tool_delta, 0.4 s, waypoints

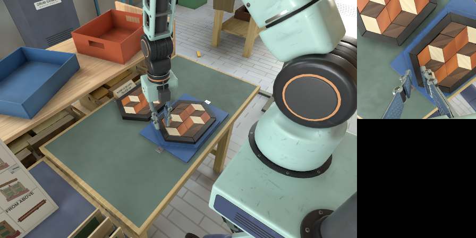R -56 570 553, 0 100 0, 92 0 40, 24. Base. Camera 1343, 0 71 70, 100 0 0

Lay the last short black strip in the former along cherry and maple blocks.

R500500412500499500561
